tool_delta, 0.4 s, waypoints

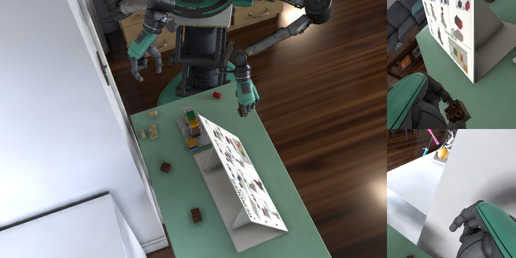R -225 1061 879, 13 97 -23, -88 0 -48, 29, tips 15 16 124, 15 77 125, 7 44 74, -10 40 66, -21 39 59. L 75 1468 1003, 0 100 -1, -23 1 97, 13, tips 19 -27 124, 15 -66 125, 7 -45 62, -10 -42 56, -22 -41 51. Base. Camera 1546, -7 84 53, 100 8 0

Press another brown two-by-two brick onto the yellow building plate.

R500500500500500500499t500500500i500501500m500500500r500500500l500500499 L539525482500500536487t501462482i508537482m500500500r500498499l500499500 B500500500
